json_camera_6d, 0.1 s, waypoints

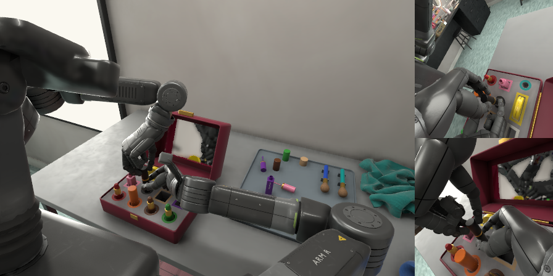R -168 125 711, -83 35 43, 20 -52 83, 6, tips 15 31 125, 16 59 125, 7 45 63, -10 43 56, -22 41 51. L -174 81 684, 5 84 53, 92 -25 32, 13, tips 14 -31 125, 23 -58 125, 6 -60 126, -10 -43 56, -22 -42 51. Base. Camera 559, 0 -85 -53
{"right": {"position": [-0.168, 0.125, 0.711], "rotation": [-0.517, -0.776, -0.361, 0.204, -0.521, 0.829], "gripper": 0.006, "thumb": [0.015, 0.031, 0.125], "index": [0.016, 0.059, 0.125], "middle": [0.007, 0.045, 0.063], "ring": [-0.010, 0.043, 0.056], "little": [-0.022, 0.041, 0.051]}, "left": {"position": [-0.174, 0.081, 0.684], "rotation": [-0.400, -0.474, 0.785, 0.915, -0.250, 0.316], "gripper": 0.013, "thumb": [0.014, -0.031, 0.125], "index": [0.023, -0.058, 0.125], "middle": [0.006, -0.060, 0.126], "ring": [-0.010, -0.043, 0.056], "little": [-0.022, -0.042, 0.051]}, "base": [0.000, 0.000, 0.000]}

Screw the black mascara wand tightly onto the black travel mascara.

{"right": {"position": [-0.168, 0.125, 0.712], "rotation": [-0.517, -0.777, -0.361, 0.204, -0.521, 0.829], "gripper": 0.000, "thumb": [0.015, 0.046, 0.120], "index": [0.018, 0.045, 0.120], "middle": [0.006, 0.045, 0.063], "ring": [-0.010, 0.043, 0.056], "little": [-0.022, 0.041, 0.051]}, "left": {"position": [-0.174, 0.081, 0.684], "rotation": [-0.401, -0.474, 0.784, 0.915, -0.250, 0.316], "gripper": 0.015, "thumb": [0.014, -0.031, 0.124], "index": [0.023, -0.059, 0.125], "middle": [0.006, -0.061, 0.125], "ring": [-0.011, -0.043, 0.056], "little": [-0.021, -0.041, 0.052]}, "base": [0.000, 0.000, 0.000]}
